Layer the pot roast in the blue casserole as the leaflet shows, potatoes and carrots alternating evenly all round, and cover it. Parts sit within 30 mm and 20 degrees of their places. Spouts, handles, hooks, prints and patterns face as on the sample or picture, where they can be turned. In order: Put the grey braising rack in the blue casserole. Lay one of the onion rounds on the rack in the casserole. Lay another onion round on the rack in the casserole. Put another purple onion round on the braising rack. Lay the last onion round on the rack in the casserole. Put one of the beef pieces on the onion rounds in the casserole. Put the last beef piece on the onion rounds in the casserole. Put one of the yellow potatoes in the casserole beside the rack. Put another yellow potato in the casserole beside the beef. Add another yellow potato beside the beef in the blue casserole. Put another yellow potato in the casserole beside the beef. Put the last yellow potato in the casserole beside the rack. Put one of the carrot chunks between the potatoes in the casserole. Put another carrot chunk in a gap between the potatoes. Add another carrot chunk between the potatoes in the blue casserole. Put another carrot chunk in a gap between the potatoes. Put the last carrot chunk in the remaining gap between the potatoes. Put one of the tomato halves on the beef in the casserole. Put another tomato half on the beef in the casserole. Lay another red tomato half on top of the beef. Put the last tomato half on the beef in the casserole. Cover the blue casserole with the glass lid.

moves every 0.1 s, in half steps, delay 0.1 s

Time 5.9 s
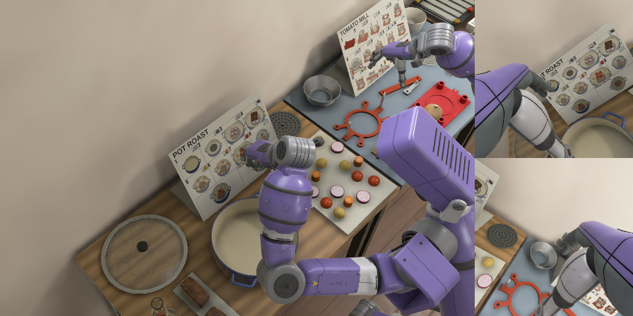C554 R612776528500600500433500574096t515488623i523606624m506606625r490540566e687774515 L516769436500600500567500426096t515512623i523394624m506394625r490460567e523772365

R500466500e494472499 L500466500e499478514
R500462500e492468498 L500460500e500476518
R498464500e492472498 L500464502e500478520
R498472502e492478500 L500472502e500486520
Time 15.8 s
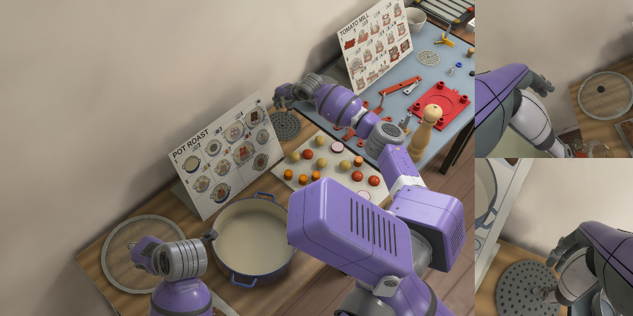C554 R538837547500600499447500585030t515523624i524568625m506568625r490540566e603790474 L456757365500600500581500441096t515512623i523394624m506394625r490460567e477765301

Rt500506499i499496499m500495499r500500499
R500500500t500502500i500499500m500499500r500500499
Rt500505499i500498499m500498499
R500504500t500499500i500502500m500502500r500500501
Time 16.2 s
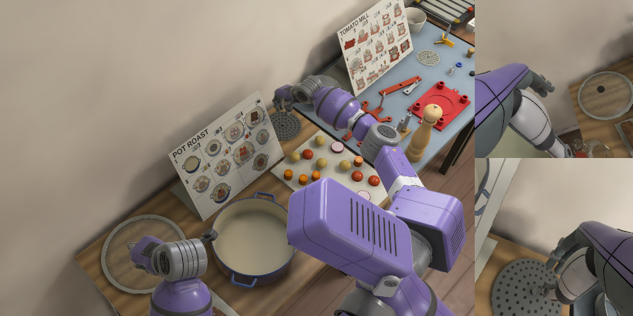C554 R538842550500600500447500585021t515528624i523565625m506565625r490540566e601791474 L456757365500600500581500441096t515512623i523394624m506394625r490460567e477765301

R503524503r500500501e498500502
R505546503
R505562503
R502568500498498500500
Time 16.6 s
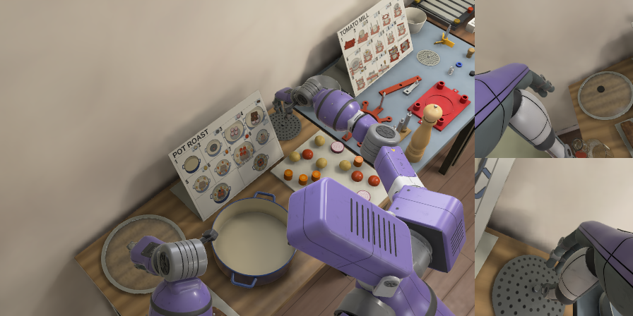C554 R539845550500600500447500585023t515528624i523566625m506566625r490540566e601792474 L456757365500600500581500441096t515512623i523394624m506394625r490460567e477765301

R500556500
R500538500
R500518500
hold
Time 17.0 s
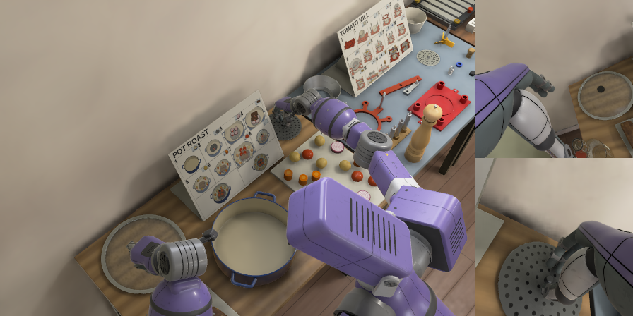C554 R539858550500600499446501584024t515527624i523566625m506567625r490540566e596797472 L456757365500600500581500441096t515512623i523394624m506394625r490460567e477765301

Rt500503500m500499500r500500499
Rt501509498i500497499m500496499r500500497
Rt501514497i499494499m500494498
Rt501511497r500500497
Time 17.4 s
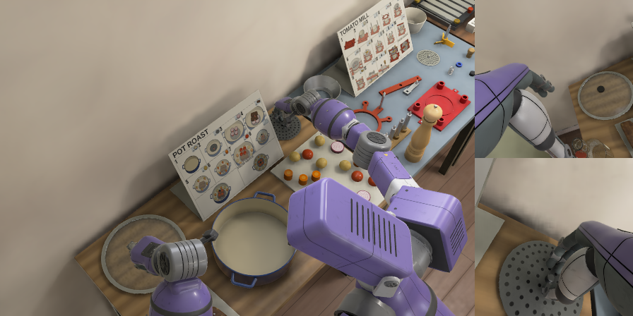C554 R539858550500600500446500584021t515530624i523566625m506565625r490540565e596797472 L456757365500600500581500441096t515512623i523394624m506394625r490460567e477765301

R502502500t500505499i500497500r500500497
R502480500500500498500m500499500
R500456500t500502500r500500497
R500444500i500499500m500499501
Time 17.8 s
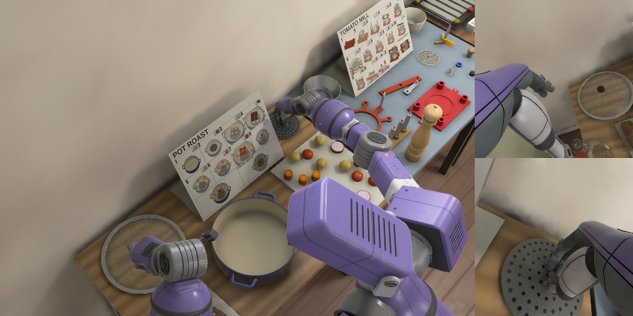C554 R539857550500600500446500584007t516539622i523561624m506560623r490540561e597796472 L456757365500600500581500441096t515512623i523394624m506394625r490460567e477765301

R500450498i500499500r500501497
R500468500t499497502i501499501m500499502r500500506
Ri501499501m500498501
Rt499499502i500498501m500497501
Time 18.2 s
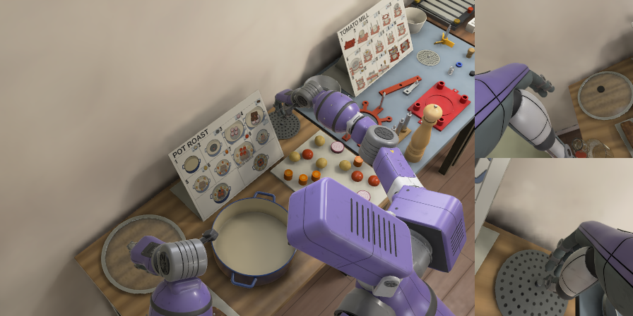C554 R539847550501600500446500584006t516538622i523560624m506560624r490541560e600793473 L456757365500600500581500441096t515512623i523394624m506394625r490460567e477765301

Rt500502501i500496500m500496500r500500502
Rt500503500i500495500m500495500
Rt500504500i500495500m500495500
Rt500504500i500495500m500495500
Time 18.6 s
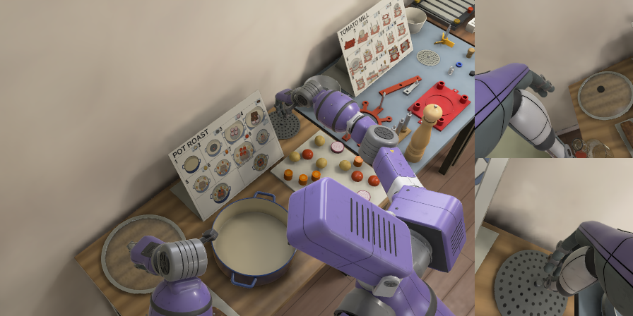C554 R539847550501600500446500584004t515538624i524557625m506556625r490540566e600793473 L456757365500600500581500441096t515512623i523394624m506394625r490460567e477765301

Rt500494500i500505500m500507500
Rt500487500i500512500m500514500
Ri500513500
hold
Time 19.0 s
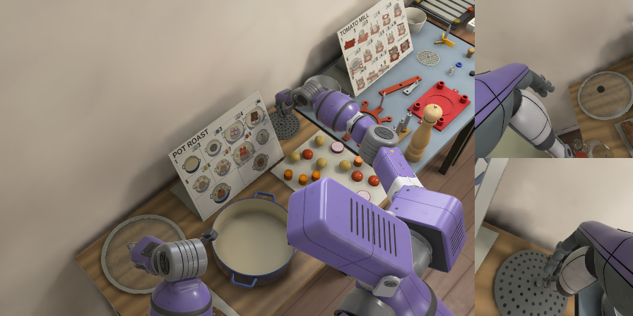C554 R539847550501600500446500584003t515538624i524556625m506556625r490540566e600793473 L456757365500600500581500441096t515512623i523394624m506394625r490460567e477765301

Rt500497500i500503500
hold
R500506502
R497522503
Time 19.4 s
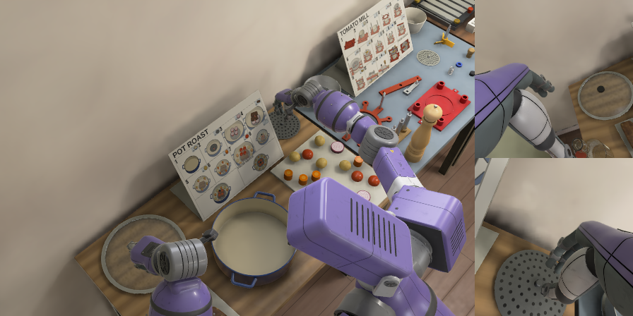C554 R539847550501600500446500584024t515528624i524567625m506566625r490540566e600793473 L456757365500600500581500441096t515512623i523394624m506394625r490460567e477765301

R495536505
R495542503
R498540500
R500530500
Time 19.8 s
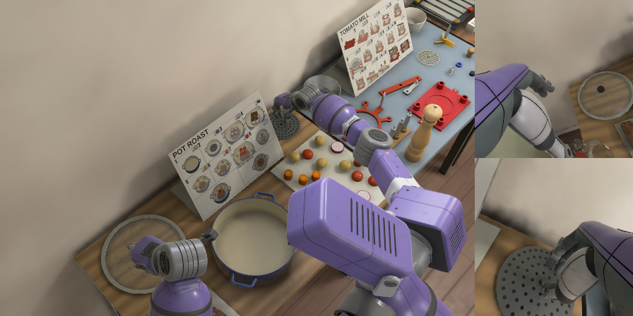C554 R538854551501600500446501584024t515527624i524567625m506566625r490540566e596795472 L456757365500600500581500441096t515512623i523394624m506394625r490460567e477765301

R502520500
R500510500
hold
R500504500500500500500
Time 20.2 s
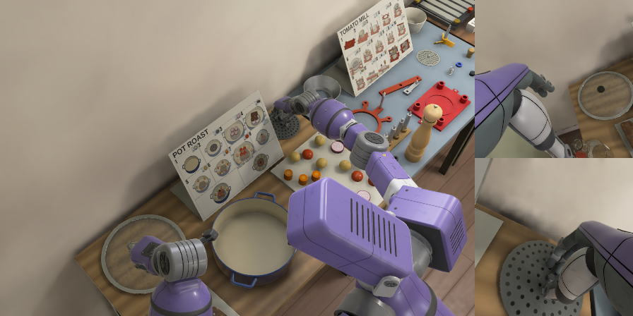C554 R538858551500600500446500584024t515527624i524566625m506566625r490540566e594797471 L456757365500600500581500441096t515512623i523394624m506394625r490460567e477765301

hold
Rt500505500i500496500m500496500
R500502500t500506500i500495500m500495500
Ri500495500m500495500
Rt500505500i500495500m500495500
